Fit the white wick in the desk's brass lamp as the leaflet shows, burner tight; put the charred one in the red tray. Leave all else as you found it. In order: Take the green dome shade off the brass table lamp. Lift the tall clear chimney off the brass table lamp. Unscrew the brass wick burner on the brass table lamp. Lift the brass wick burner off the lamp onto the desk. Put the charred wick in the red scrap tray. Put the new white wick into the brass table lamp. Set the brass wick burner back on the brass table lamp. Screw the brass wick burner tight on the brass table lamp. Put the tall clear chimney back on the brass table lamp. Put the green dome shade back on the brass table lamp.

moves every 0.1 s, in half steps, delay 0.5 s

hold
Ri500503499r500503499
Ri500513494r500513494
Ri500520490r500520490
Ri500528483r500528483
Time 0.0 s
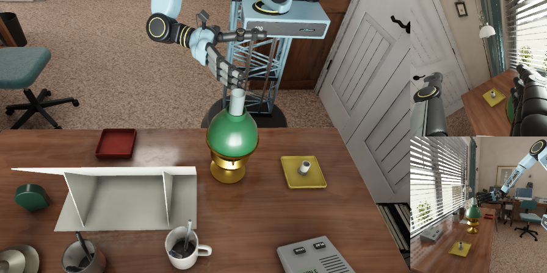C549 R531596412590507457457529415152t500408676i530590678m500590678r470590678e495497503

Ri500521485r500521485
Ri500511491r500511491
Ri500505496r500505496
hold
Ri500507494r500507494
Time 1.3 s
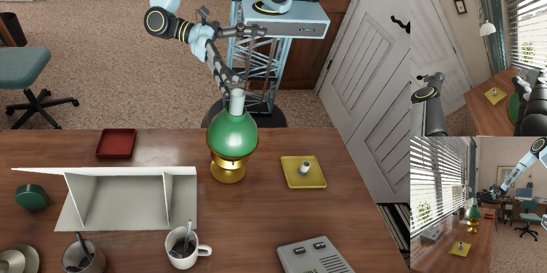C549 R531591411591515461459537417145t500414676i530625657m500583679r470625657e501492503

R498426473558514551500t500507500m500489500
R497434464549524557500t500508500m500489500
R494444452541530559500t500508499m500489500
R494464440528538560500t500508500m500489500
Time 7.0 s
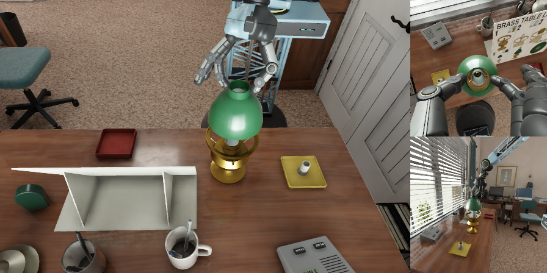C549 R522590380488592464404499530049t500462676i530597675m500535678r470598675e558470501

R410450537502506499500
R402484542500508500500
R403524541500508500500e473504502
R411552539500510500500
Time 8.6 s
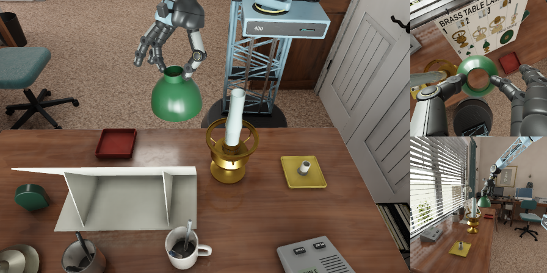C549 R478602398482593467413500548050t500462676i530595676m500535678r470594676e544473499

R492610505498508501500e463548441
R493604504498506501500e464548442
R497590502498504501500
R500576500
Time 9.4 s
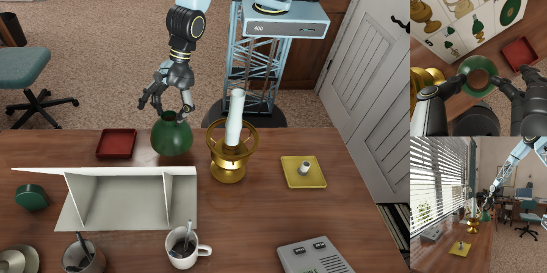C549 R472646401478593469418500558050t500462676i530595676m500535678r470594676e528489477

R500508500
hold
Rt500516496m500476493
hold
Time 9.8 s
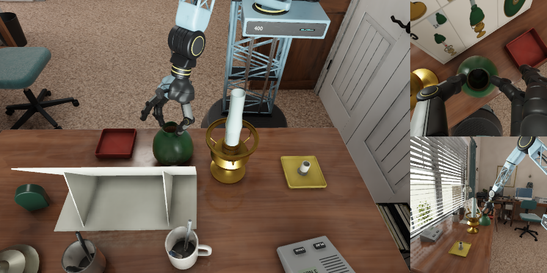C549 R472657401478593469419500558050t500462676i530595676m500535678r470594676e524495472

hold
Rt500508498m500487497
Rt500499500m500499500
Rm500501500
R503500501
R503498501t500499500
R500492500m500501500
R500476500t500495500i500502499m500504500r500502499
R500456500t500492500i500515492m500510500r500515492
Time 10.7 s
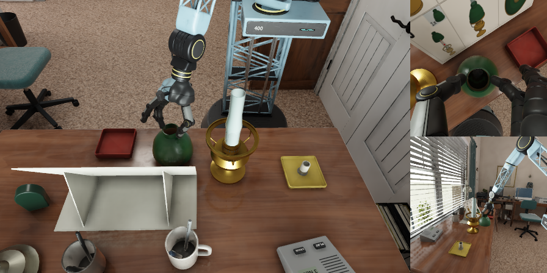C549 R472658401478593469419500558053t500460676i530595676m500537678r470594676e524496471

R504434500500498500500i500517491m500508500r500517491
R511418498500496500500i500516490r500516490
R522400493500494500500i500515489r500516489
R530388491500492500500i500513490r500513490
R537384487500488500500r500509492
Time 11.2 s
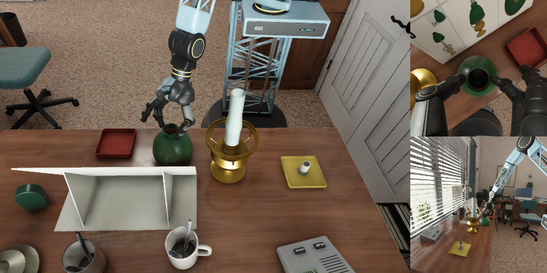C549 R472655401478593469419500558058t500458676i530596675m500539678r470595676e526493473

R540388485502486499500i500505496e546454563
R546390483502486499500e544460560
R551392480502486499500r500503497e545464557
R558394476500486500500r500503497e543468551
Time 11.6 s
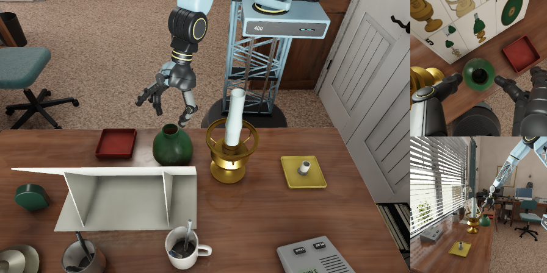C549 R475637400479592468417500556070t500452676i530617663m500546678r470618663e534483483

R563398473500486500500r500503497
R570406468502486499500r500503497
R578416463502484499500
R587438455502486499500r500505496
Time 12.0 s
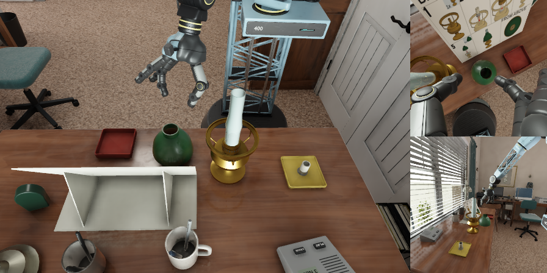C549 R484615398481592467412500548070t500452676i530624657m500546678r470619662e544474496

R594460451499488498500
R591486453499490498500
R578506459500492500500r500505496
R558516469500494500500r500504496
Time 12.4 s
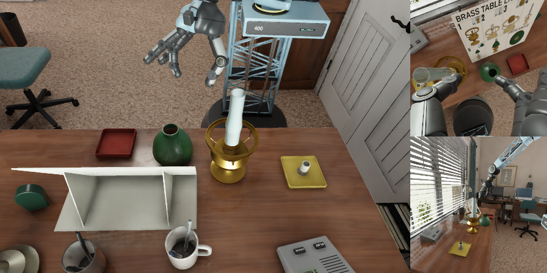C549 R497595392485592465408499539070t500452676i530624657m500546678r470616664e553470504

R541516479
R521508492r500504496
hold
hold
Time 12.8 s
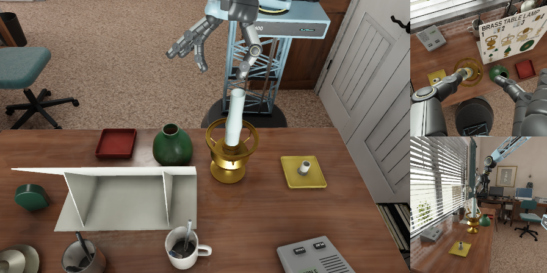C549 R515588383488593464405500532070t500452676i530624657m500546678r470621661e557469502

hold
hold
R500518500t500503500m500497500r500503497
R500536500t500505500m500495500
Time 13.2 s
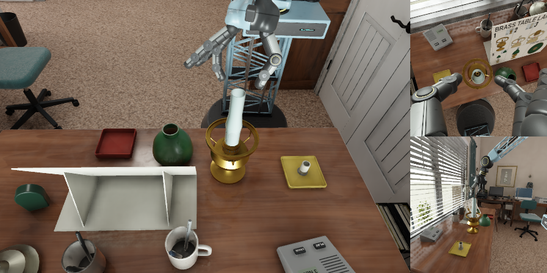C549 R522591380488592464405499530070t500452676i530624657m500546678r470621660e558470501

R500552500
R499554498t500505500m500495500r500504496
R498546501t500502500r500504496
R498536501t500510499i500496504m500485498r500502498
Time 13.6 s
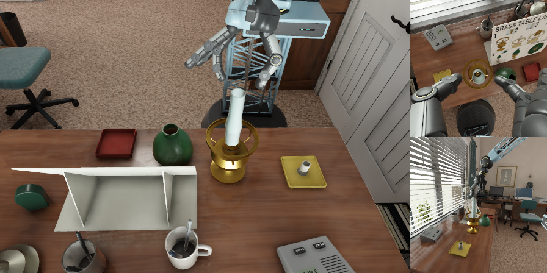C549 R522591380488592464405500530070t500452676i530624657m500545678r470621660e558470500

R500520500t500502500i500501500m500499500r500505496
Rt500507499i500498502m500491499r500504497
R500500500t500498500i500501498m500506501r500505496
Rr500503497
